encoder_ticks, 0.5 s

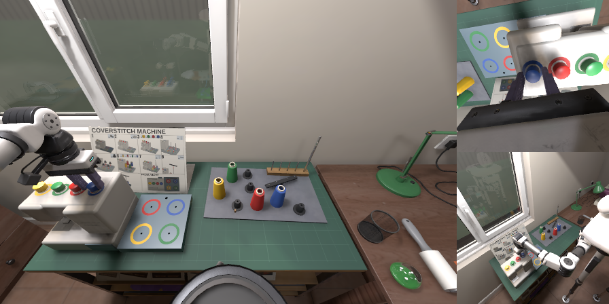R joints -101 106 87 93 73 92 1, 564 420 245, 0 -1 -100, -10 100 -1, 36. Torso joints 621. Base. Head 0 42. Camera 254 0 659, 74 0 -67, 0 -100 0
903,3253,3032,3107,2884,3100,2062,36,621,0,0,2048,2049,2525

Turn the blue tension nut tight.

901,3293,3069,3107,2847,3062,1341,36,621,0,0,2048,2049,2525
